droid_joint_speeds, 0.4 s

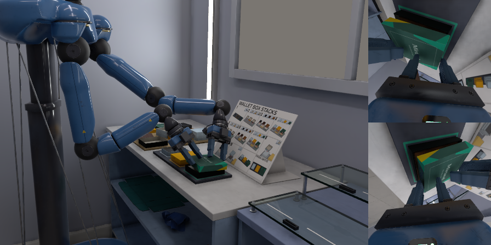R joints -14 -1 120 -19 -85 70, 527 -178 80, 58 -18 -79, 73 55 41, 34. L joints -21 48 42 36 -87 -44, 617 -135 76, -16 -57 -81, 87 30 -38, 52. Torso joints 637. Base. Camera 430 -1487 513, 4 98 -21, 100 -4 1

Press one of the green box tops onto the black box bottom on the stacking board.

[-0.04, -0.05, 0.04, -0.02, -0.01, 0.04, 0.65, 0.00, -0.12, 0.22, 0.00, -0.08, 0.06, 0.46, 0.000, 0.000, 0.000, 0.000]
